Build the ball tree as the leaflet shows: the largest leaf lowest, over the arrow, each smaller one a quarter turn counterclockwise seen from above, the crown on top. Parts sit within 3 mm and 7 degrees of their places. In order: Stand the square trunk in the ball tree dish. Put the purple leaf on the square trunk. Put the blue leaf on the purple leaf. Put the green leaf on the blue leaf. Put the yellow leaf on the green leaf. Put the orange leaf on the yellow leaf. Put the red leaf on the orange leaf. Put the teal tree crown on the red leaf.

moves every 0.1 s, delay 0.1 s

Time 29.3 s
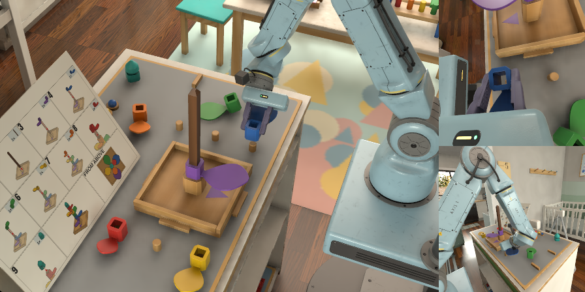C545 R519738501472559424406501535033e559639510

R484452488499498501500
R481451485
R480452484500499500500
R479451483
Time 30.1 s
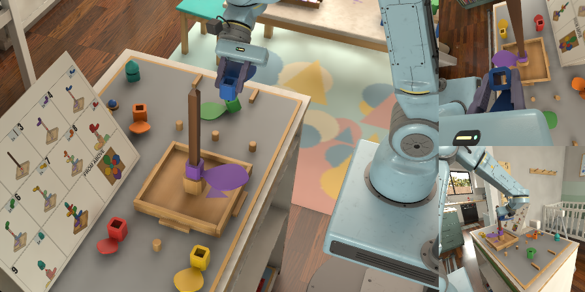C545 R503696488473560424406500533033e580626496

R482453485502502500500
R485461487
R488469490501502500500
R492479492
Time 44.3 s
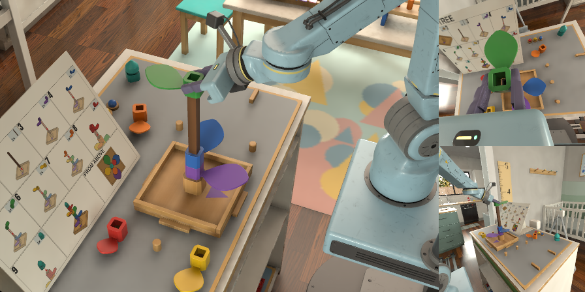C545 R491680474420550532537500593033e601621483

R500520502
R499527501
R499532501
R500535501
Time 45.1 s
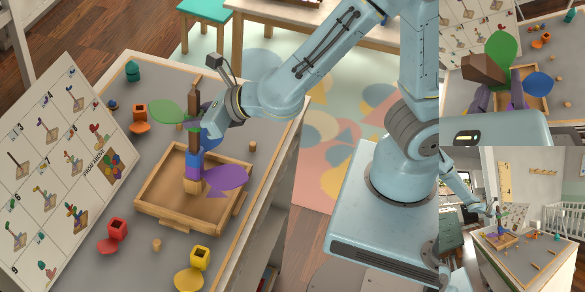C545 R490704475420550532538500593033e588624479

R500527500e480507490
R501519500
R501514499
R501510500
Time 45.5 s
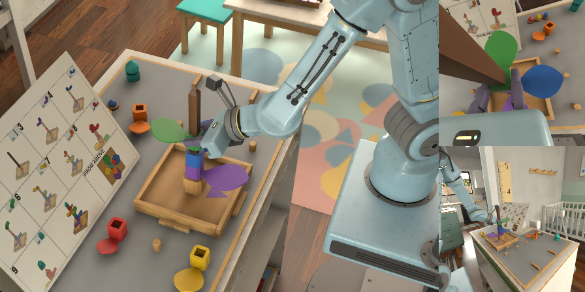C545 R490716475420550532538500593033e579627475

R500507500
R500504500
hold
hold
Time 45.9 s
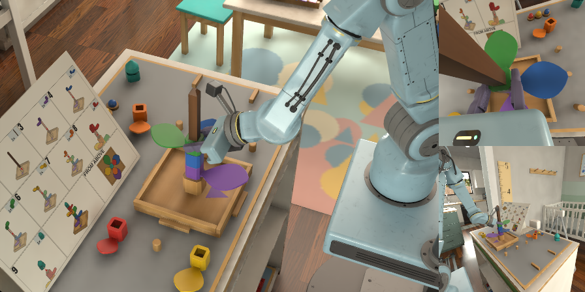C545 R490719475420550532538500593033e576628474

R500500499
R499500499500500500516
hold
hold
R500499500
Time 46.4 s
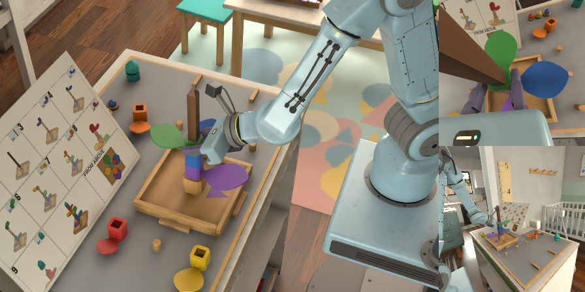C545 R490719475420550532538500593046e576628474

R501499500
R506497500
R511494499
R515491497
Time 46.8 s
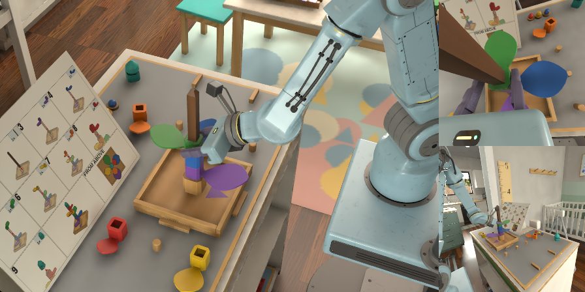C545 R491719475420550532537500593049e577627474

R517489494
R518492490
R517496485500499499494
R512506474500499498500
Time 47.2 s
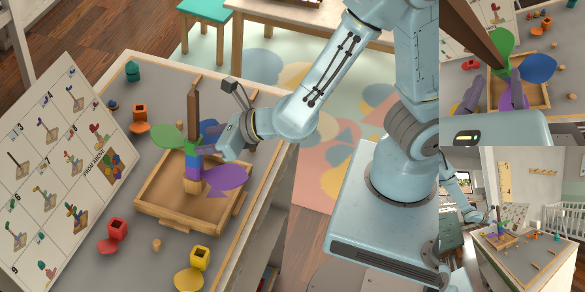C545 R498715472420550532537501593049e585625475

R507516465499499498500
R503524458499500498500
R501526457
R500527456
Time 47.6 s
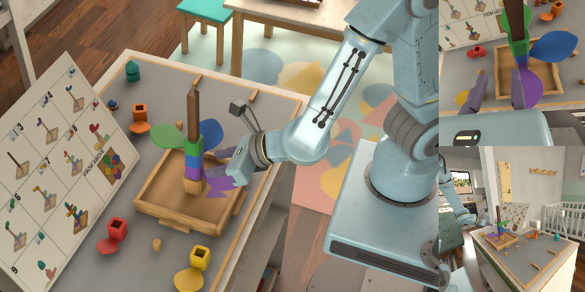C545 R502721458421553531536501593043e580627469

R499526457
R498524458501500501500
R498522460502500502500
R499517467501500503500
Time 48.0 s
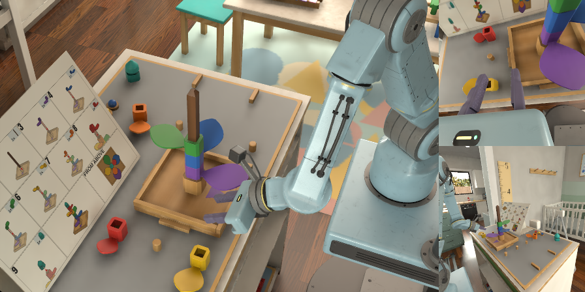C545 R501732439421552531537500593043e569635455

R499513475501500503500
R499508484
R500506490
R501503495
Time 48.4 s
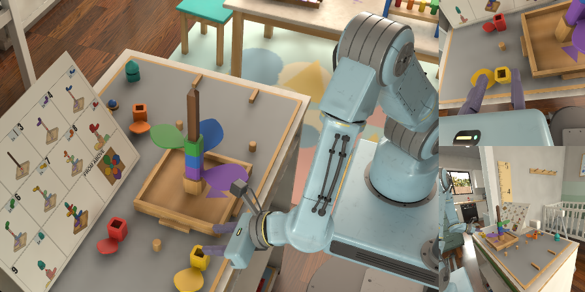C545 R501738427419549533537500593043e564642444

R500502497
hold
R500500500500500501500
hold
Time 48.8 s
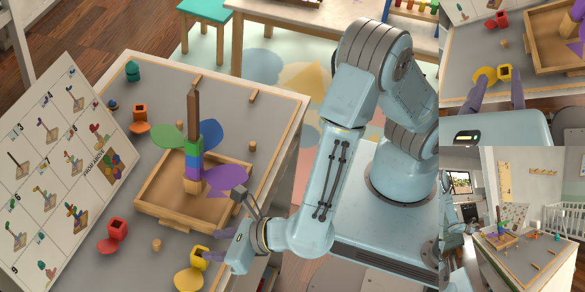C545 R501739426419549532537500593043e564643443

hold
R497505501
R493511502
R490516504501500501500
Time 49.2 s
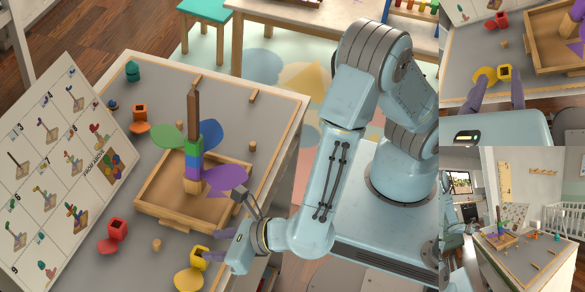C545 R501740426419548532537500593043e563644442

R489518505
R489517503
R491514502
R493511501
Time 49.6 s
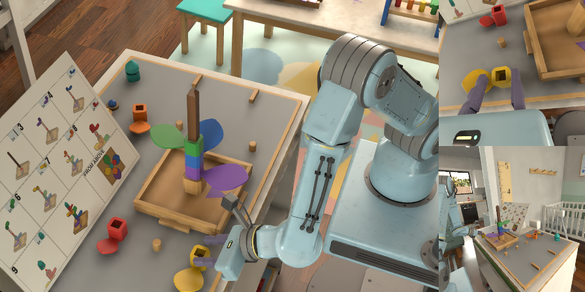C545 R496747427418547533537499593043e558650439

R494509500
hold
hold
hold
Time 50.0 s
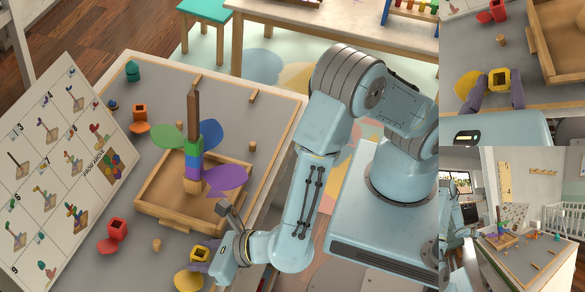C545 R493751427418547533537499593043e555653438

R500500500500500500460
R500500500500500500460
R500500500500500500460
R500500500500500500466
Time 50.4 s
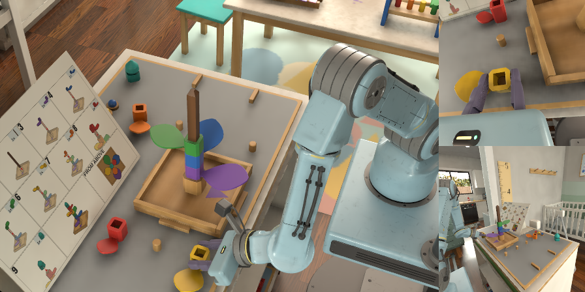C545 R493751427418547533537500593034e555653438

hold
hold
hold
hold
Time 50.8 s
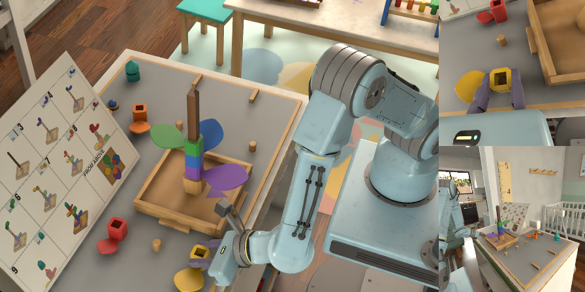C545 R493751427418547533537500593033e555653438

R500493500
R500485500
R500480500
R500478501
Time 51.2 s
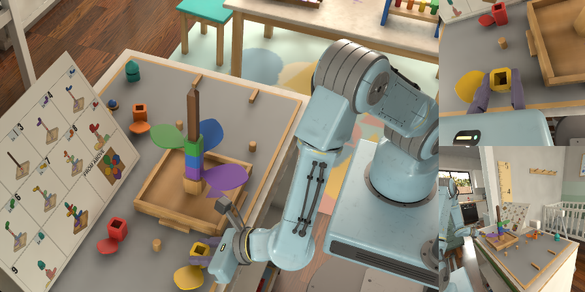C545 R493747427418547533537500593033e556651439

R500472503500501499500
R499465507
R497458513499502498500
R497453519499503496500
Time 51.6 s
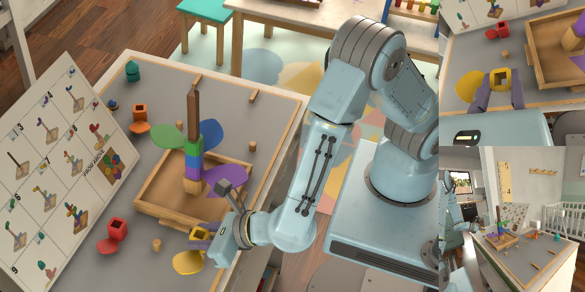C545 R493735429419548534538499593033e563643446

R496451523499503496500
R496452525498502497500
R495452526498501498500
R496452526499500499500
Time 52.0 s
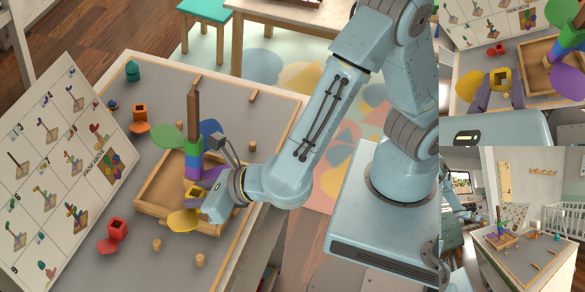C545 R492714439423553535541499591033e574631461

R496451525500499500500
R496451526500499501500
R496451525500498502500
R496454523501498503500
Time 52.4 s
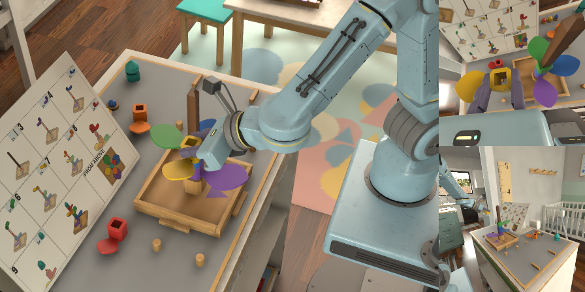C545 R490693450423553534540500592033e587625473

R497460520501499503500
R497469517501499503500
R498478512
R499487507
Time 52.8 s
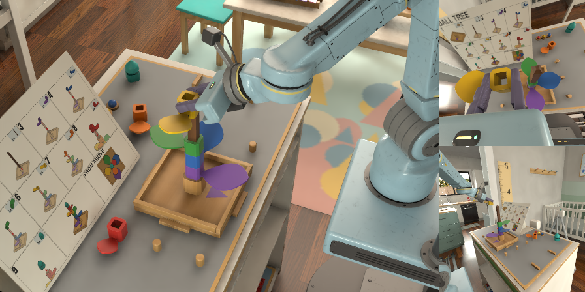C545 R489675459420550533538500593033e597622479

R499492504
R500496502
hold
R500500500
